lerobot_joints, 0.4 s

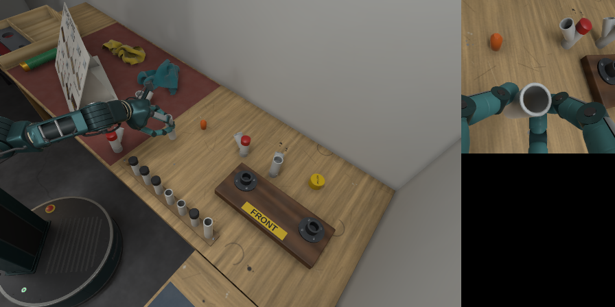R joints -5 17 90 47 -71 66, 627 137 158, 72 14 -68, 18 -98 -1, 16, tips 0 -31 155, 7 4 152, -8 5 152. Torso joints 733. Base. Camera 740 -462 832, 10 58 -81, 99 -9 6
{"j1.pos": -5.2, "j2.pos": 17.3, "j3.pos": 89.7, "j4.pos": 47.4, "j5.pos": -70.9, "j6.pos": 66.2, "grip.pos": 11, "thumb_x.pos": 0.0, "thumb_y.pos": -31.3, "thumb_z.pos": 155.2, "index_x.pos": 7.0, "index_y.pos": 4.0, "index_z.pos": 152.0, "middle_x.pos": -8.1, "middle_y.pos": 4.7, "middle_z.pos": 152.5, "t1.pos": 732.8, "forward.pos": 0.0, "left.pos": 0.0, "turn_left.pos": 0.0}

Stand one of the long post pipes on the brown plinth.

{"j1.pos": -5.8, "j2.pos": 18.9, "j3.pos": 87.6, "j4.pos": 46.5, "j5.pos": -69.9, "j6.pos": 66.3, "grip.pos": 1, "thumb_x.pos": 0.0, "thumb_y.pos": -4.9, "thumb_z.pos": 144.4, "index_x.pos": -1.6, "index_y.pos": -0.7, "index_z.pos": 147.1, "middle_x.pos": 5.7, "middle_y.pos": -3.2, "middle_z.pos": 144.4, "t1.pos": 732.8, "forward.pos": -0.2, "left.pos": 0.0, "turn_left.pos": 0.0}
